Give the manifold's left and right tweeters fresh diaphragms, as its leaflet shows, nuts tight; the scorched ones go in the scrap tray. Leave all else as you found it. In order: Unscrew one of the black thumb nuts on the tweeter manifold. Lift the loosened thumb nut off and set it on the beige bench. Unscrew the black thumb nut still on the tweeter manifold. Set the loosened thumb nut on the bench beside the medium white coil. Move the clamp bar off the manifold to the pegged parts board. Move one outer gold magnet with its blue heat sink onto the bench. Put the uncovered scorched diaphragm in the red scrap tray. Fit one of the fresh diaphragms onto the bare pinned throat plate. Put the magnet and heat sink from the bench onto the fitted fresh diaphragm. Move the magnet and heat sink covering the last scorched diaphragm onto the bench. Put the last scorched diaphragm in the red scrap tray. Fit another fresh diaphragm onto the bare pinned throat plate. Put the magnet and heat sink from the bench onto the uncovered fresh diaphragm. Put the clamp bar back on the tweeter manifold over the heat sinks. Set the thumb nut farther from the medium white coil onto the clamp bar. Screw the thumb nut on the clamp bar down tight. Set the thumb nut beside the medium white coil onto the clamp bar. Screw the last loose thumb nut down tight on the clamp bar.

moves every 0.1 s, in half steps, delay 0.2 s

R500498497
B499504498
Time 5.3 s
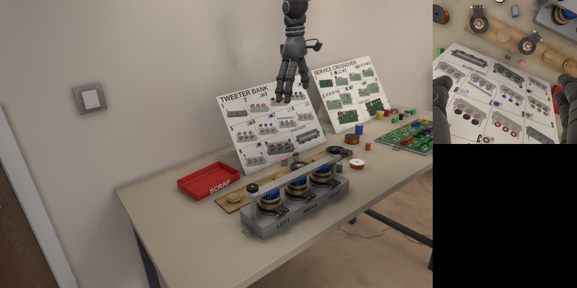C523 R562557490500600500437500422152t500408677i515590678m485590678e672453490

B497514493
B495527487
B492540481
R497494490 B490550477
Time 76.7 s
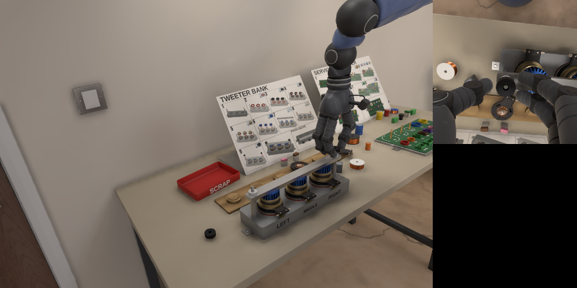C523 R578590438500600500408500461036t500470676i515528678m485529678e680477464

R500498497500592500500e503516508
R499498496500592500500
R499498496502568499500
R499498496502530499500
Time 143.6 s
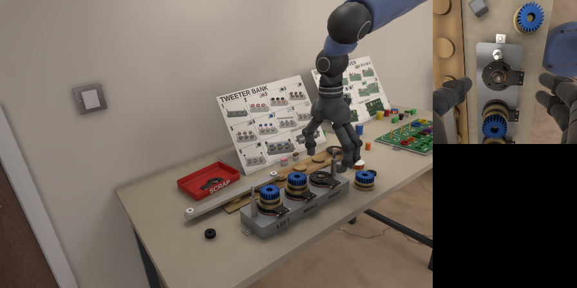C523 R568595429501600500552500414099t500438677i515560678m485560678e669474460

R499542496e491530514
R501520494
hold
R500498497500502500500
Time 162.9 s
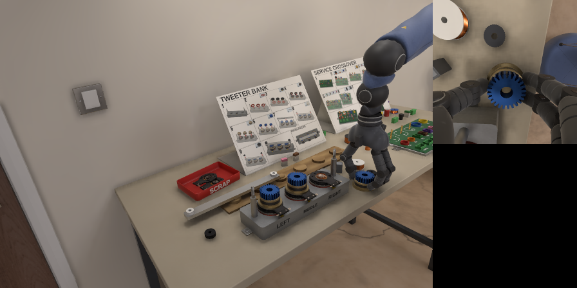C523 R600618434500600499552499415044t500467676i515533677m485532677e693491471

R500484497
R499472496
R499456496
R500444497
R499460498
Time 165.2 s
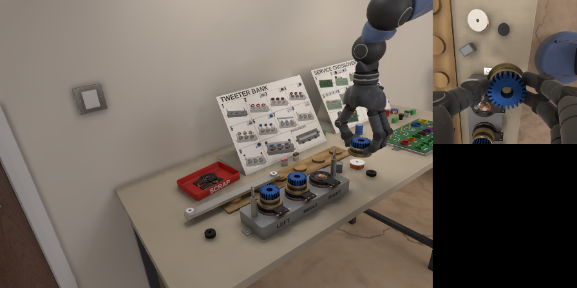C523 R589584433500600500552500415043t500467675i515533677m485532677e688471461

R413520489e412510494
R441552491e433530506
R471574494501500502500e456544517
R492580496e475548523
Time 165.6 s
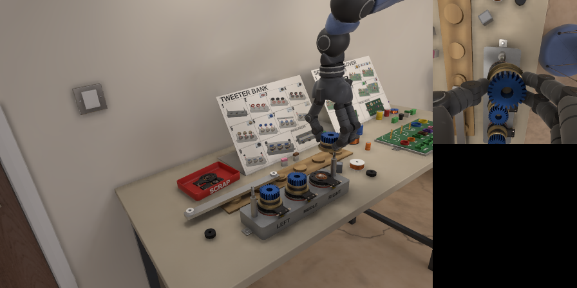C523 R568584431501600499552499415043t500467675i515533677m485532677e668471459

R502564496e488542521
R502538496e495528514
R502514496e500514507
hold
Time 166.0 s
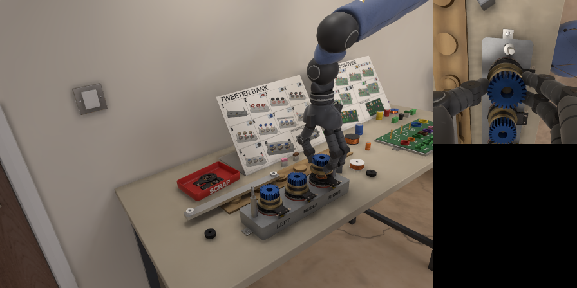C523 R565598431501600499552499415043t500467675i515533677m485532677e664478462

hold
hold
R499498498
R499502498501502502500
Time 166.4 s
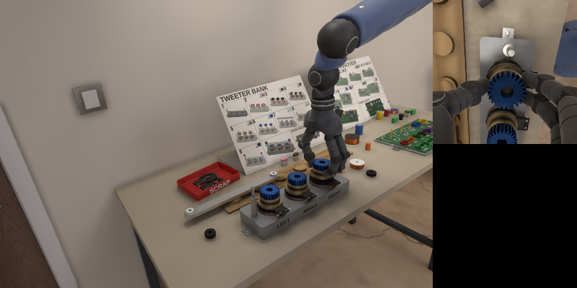C523 R565601431501600500552499415043t500467675i515533677m485532677e663479462

R500502497
R500502497
R500502497
R500502497
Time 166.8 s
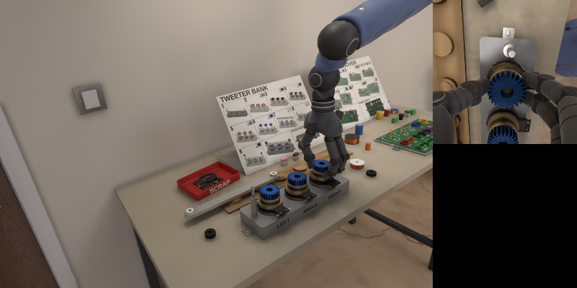C523 R565602431500600500551500414043t500467675i515533677m485532677e664480463

hold
hold
R500502497t500520494i500483496m500484496
Rt500501500i500499500m500499500
Rt500499500i500501500m500501500
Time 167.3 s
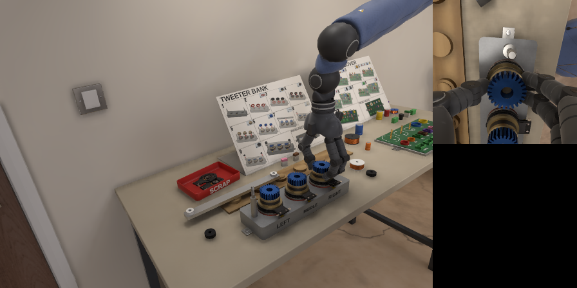C523 R565603431500600500551500414043t500467675i515533677m485532677e663481463

Rt500498500i500503500m500503500
Rt500497500i500503500m500503500
R500494497t500493500i500507500m500508500
R500472497t500492500i500507500m500508500
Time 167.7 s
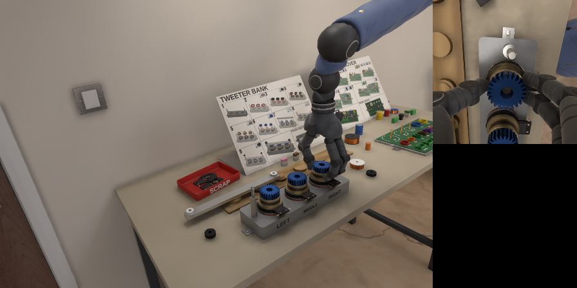C523 R565603431500600500551500414049t500464676i515536678m485535677e663481463

R498448497i500505500m500506500
R482438496t500497501e500468483
R464444494
R429464490m500500501
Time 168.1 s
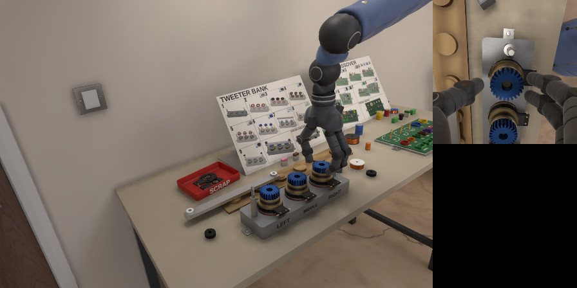C523 R564595431499600500551500414064t500456676i515542678m485542677e664476461

R399486489
R382502487e393508468
R379506486e391510462
R381506485e392516460
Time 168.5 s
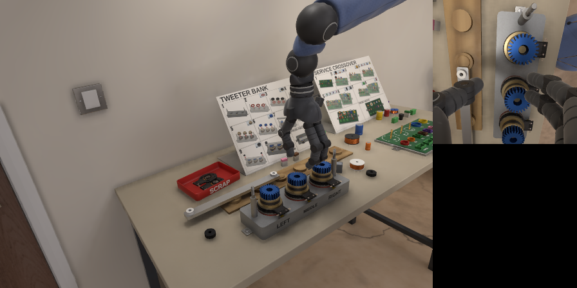C523 R548590430500600500551499414064t500456677i515542678m485543678e652474457

R381506485e395520457
R379506486e395522450
R379508486
R382514487
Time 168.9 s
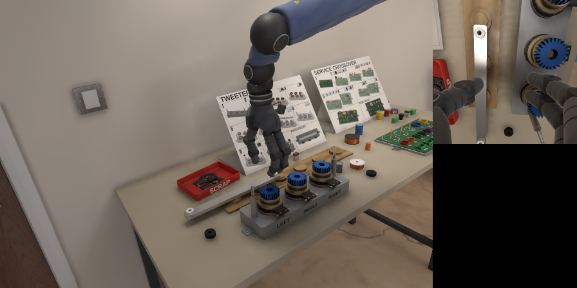C523 R517592427501600499551499414064t500456677i515542678m485542678e622478444

R387524488
R414540490
R444552494
R473548497
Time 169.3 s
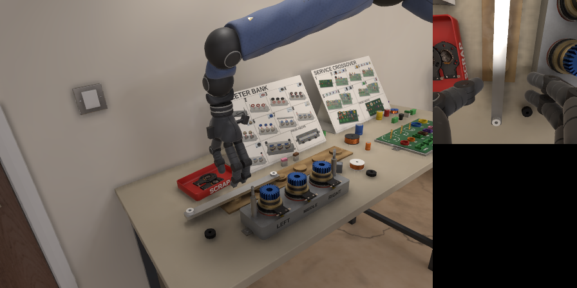C523 R496597425501600499551499414064t500456677i515542678m485542678e605483434

R492534496
R499516498
R502504499
hold
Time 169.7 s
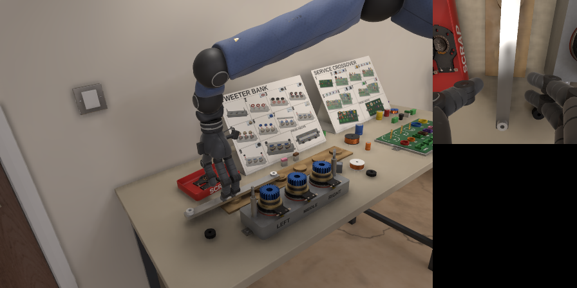C523 R490606424500600500551500414064t500456677i515542678m485542678e597492431

hold
R499520496t500504500i500496501m500495500e490514497
R499540496t500505500
R500540497t500505500i500495500m500495500
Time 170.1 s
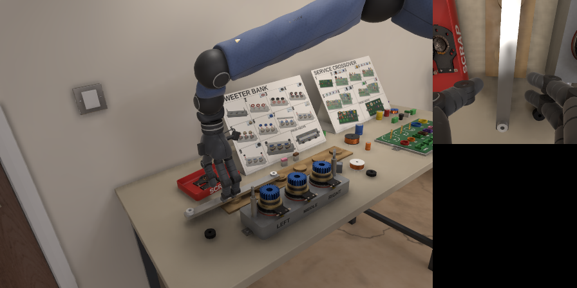C523 R490608424500600500551500414063t500456677i515542678m485542678e597492431

R500528500t500505500i500495500m500495500
R500512497t500509498i500493498m500493498
Rt500503500i500497500m500498500
R500498497
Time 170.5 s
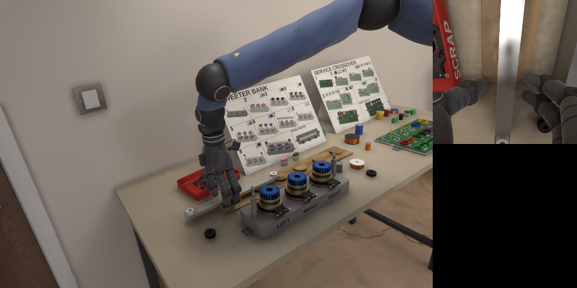C523 R490615424500600500551500414052t500462677i515537678m485536678e596496432

hold
hold
hold
Rt500509500i500492500m500491500
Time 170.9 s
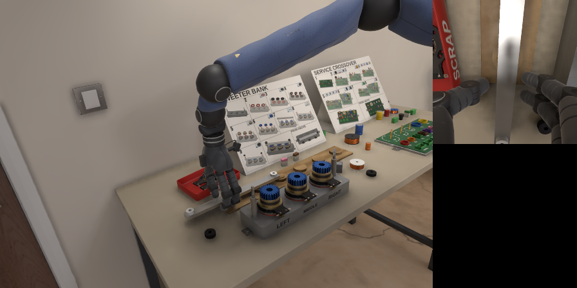C523 R490615424500600500551500414048t500464677i515535678m485535678e596496432

Rt500512500i500488500m500487500
Rt500513500i500488500m500487500
Rt500512500i500488500m500487500
Rt500503499i500498499m500497499
Rt500516492i500488495m500488494
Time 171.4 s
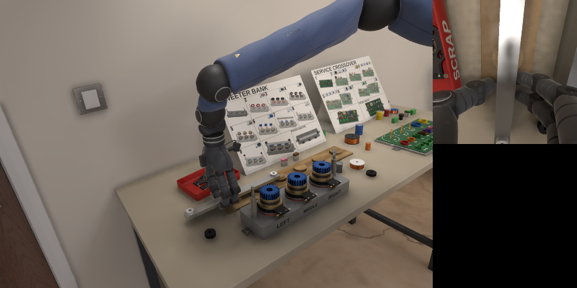C523 R490615424500600500551500414027t500475677i515525678m485525679e596496432

Rt500530484i500477490m500477489
Rt500535480i500472487m500472487
Rt500536480i500470487m500470487
hold
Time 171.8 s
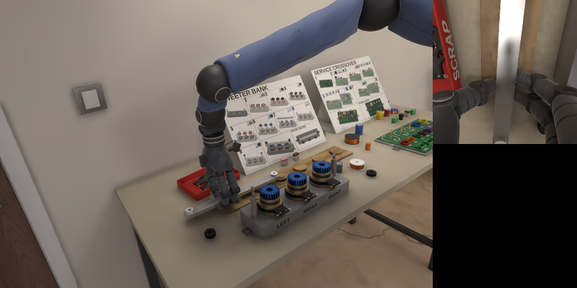C523 R490616424500600500551500414022t500478676i515523678m485522678e596496432

hold
R500492497499500496500
R499490498498500494500
R498488497499500491500
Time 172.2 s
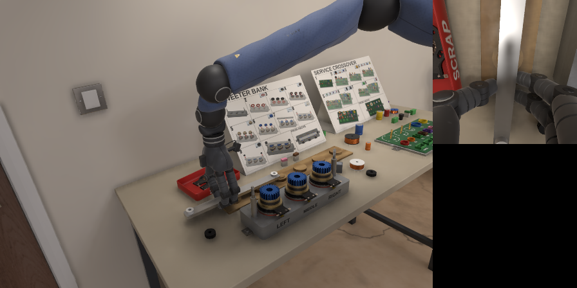C523 R490615424500600500551500414021t500479675i515523678m485522678e596496432

R499482496499500491500
R504466495
R514450495
R533438488502500499500
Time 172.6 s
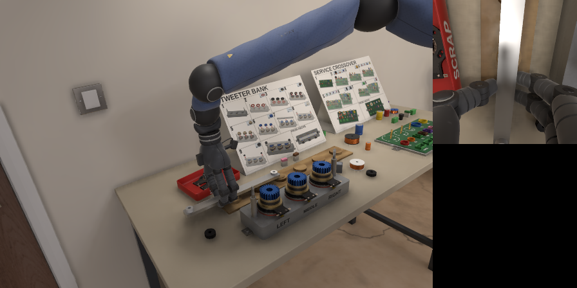C523 R490613424506600498551496414021t500479675i515523678m485522678e593495428

R552434483
R566438479
R574444479e555450522
R575446478e556432506
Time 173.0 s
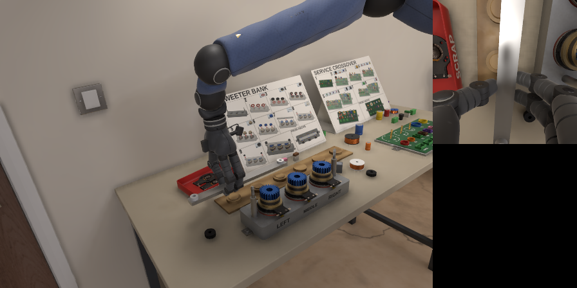C523 R497602422505600499551496414021t500479675i515523678m485522678e600487431

R576446475e558434505
R576446475e558452512
R575448478e559464517
R572454477e556470516
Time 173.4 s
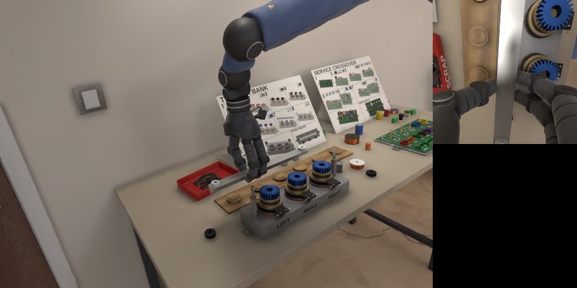C523 R513590418505600499551497414021t500479675i515523678m485522678e614473435

R566460479e549474514
R552482483t500534482i500469486e534488513
R534502485
R516518491
